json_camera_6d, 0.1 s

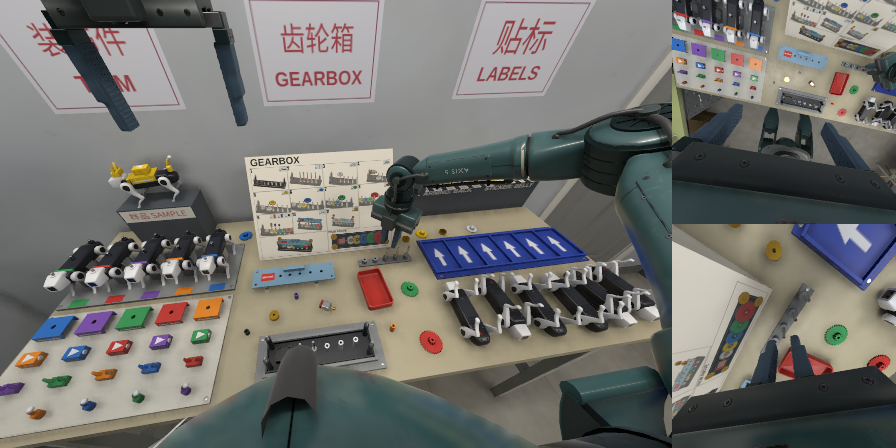R 148 46 620, 1 74 67, 79 40 -45, 20. L -169 -121 249, 0 74 67, 99 -9 10, 110. Base. Head -8 42. Camera 538, 0 -74 -67
{"right": {"position": [0.148, 0.046, 0.620], "rotation": [0.607, -0.535, 0.588, 0.794, 0.403, -0.455], "gripper": 0.020}, "left": {"position": [-0.169, -0.121, 0.249], "rotation": [-0.140, -0.662, 0.736, 0.990, -0.093, 0.104], "gripper": 0.110}, "base": [0.000, 0.000, 0.000], "head": [-0.139, 0.731]}

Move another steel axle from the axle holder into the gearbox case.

{"right": {"position": [0.147, 0.054, 0.626], "rotation": [0.607, -0.535, 0.587, 0.795, 0.403, -0.454], "gripper": 0.020}, "left": {"position": [-0.169, -0.121, 0.249], "rotation": [-0.140, -0.662, 0.736, 0.990, -0.093, 0.104], "gripper": 0.110}, "base": [0.000, 0.000, 0.000], "head": [-0.140, 0.729]}
